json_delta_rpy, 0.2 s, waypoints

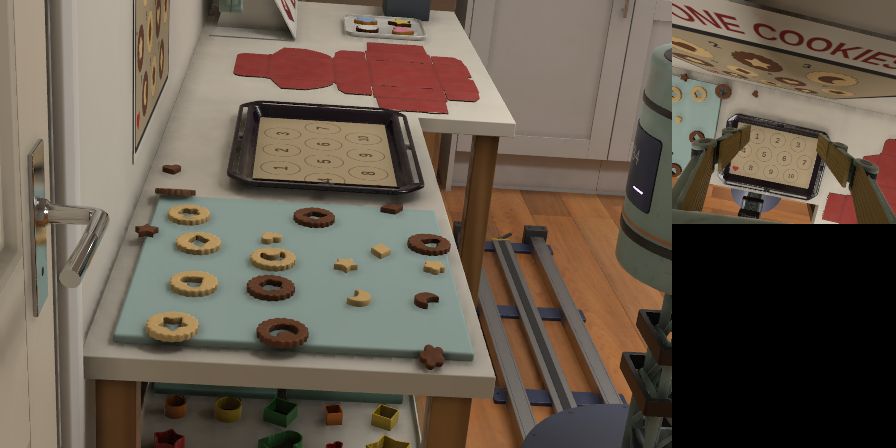R 790 -76 1051, 0 -1 -100, 8 -100 1, 126. Camera 685 1638 1399, -4 -92 -39, -100 2 7

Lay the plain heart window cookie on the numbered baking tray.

{"arm": {"position": {"x": -1.7, "y": 100.0, "z": -27.3}, "rotation": {"roll": 0.5, "pitch": -0.1, "yaw": 3.0}, "grip": 0.38}}
